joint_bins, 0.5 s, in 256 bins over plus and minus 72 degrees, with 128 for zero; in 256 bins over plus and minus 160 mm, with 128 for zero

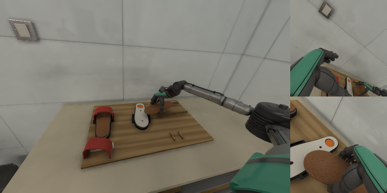R joints 83 75 -77 84 88 -49 9, 590 -435 879, -1 14 -99, 100 1 -1, 76, tips 15 2 124, 21 92 126, 4 93 126, -13 91 122, -27 90 109. L joints 57 35 -4 101 86 -73 61, 566 155 1194, -3 -97 -23, -100 2 3, 96, tips 15 12 123, 21 -106 124, 4 -106 125, -13 -107 122, -28 -104 102. Torso joints 204. Head -31 21. Camera 158 -49 1277, 72 -49 -49, -51 -85 9

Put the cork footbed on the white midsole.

125 118 134 116 151 117 80 161 128 128 128 128 128 128 128 128 128 128 128 128 128 128 128 128 128 128 128 128 128 128 255 128 128 128 128 128 128 128 128 128 128 128 128 128 128 128 128 128 128
